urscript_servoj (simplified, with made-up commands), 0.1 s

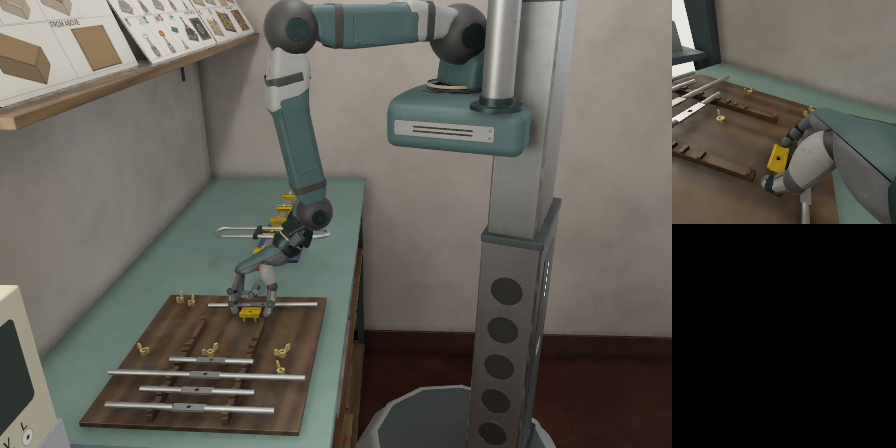R joints -46 79 111 -55 41, 359 362 30, -12 45 -89, 97 25 0, 34, tips 15 13 125, 15 81 125, 6 44 74. Torso joints 792. Base. Camera -258 1147 623, 43 -82 -39, -89 -46 -3
servoj([-0.8085, 1.3779, 1.9409, -0.9610, 0.7189])
rq_move(164)
set_thumb([0.015, 0.013, 0.125])
set_index([0.015, 0.081, 0.125])
set_middle([0.006, 0.044, 0.074])
set_torso([0.792])
set_base([0.000, 0.000, 0.0000])

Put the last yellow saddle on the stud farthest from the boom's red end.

servoj([-0.8068, 1.3847, 1.9356, -0.9642, 0.7181])
set_base([0.000, 0.000, -0.0001])
